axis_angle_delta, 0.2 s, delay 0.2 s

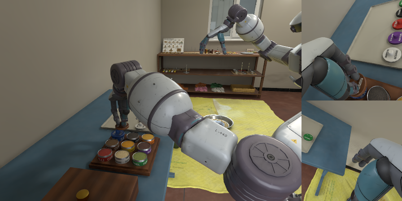R 591 -363 1117, 0 0 -100, 100 0 0, 119, tips 21 -14 152, 30 130 154, 6 130 155. L 849 349 907, 0 0 -100, -84 54 0, 4, tips 22 -45 153, 34 -68 155, 9 -69 155. Base. Camera 439 960 1265, 39 -85 -35, -91 -40 -2

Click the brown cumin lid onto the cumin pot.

right position: 0.0 0.0 0.0
left position: 0.4 7.0 -0.7; rotation: 0.85 0.32 0.42 0.2; gripper: 0.0; thumb: 0.1 -1.4 -0.4; index: -0.2 0.7 -0.2; middle: 0.0 0.8 -0.3
base: 0.0 0.0 0.0
